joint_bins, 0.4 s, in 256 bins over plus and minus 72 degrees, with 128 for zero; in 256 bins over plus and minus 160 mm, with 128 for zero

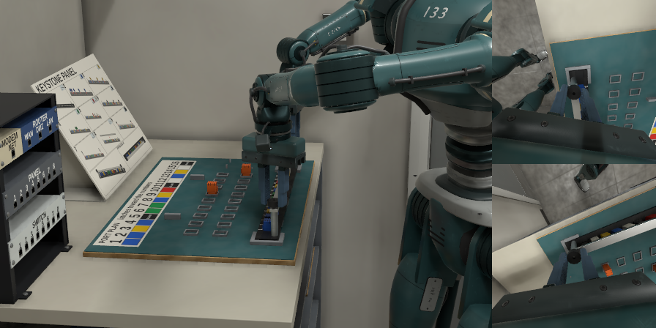R joints 77 120 -104 131 -101 67 -133, 185 -463 975, 0 1 -100, 57 82 1, 25. L joints 87 3 -103 94 86 -77 136, 373 -65 976, 0 0 -100, 71 -71 0, 25. Torso joints 501. Base. Camera 837 1286 1487, -28 -91 -30, -96 30 -2

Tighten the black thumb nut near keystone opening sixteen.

135 129 124 129 126 132 212 1 130 128 126 128 130 130 43 1 128 128 128 128
